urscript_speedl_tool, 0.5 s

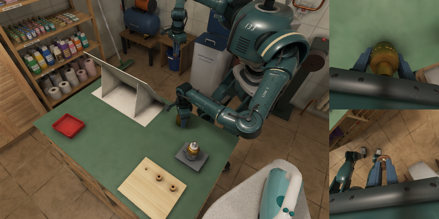R 71 605 982, 0 100 1, -52 -1 85, 11. L 93 785 626, 0 100 0, -18 1 98, 55. Base. Camera 805, 1 75 67, 100 -1 0

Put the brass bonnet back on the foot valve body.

speedl(in_tool([0.000, 0.000, 0.000, 0.00, 0.00, 0.00]), a=5) # right
rq_move(234) # right
speedl(in_tool([0.000, 0.000, -0.048, 0.00, 0.00, -0.17]), a=5) # left
rq_move(152) # left
set_base([0.000, 0.000, 0.000])
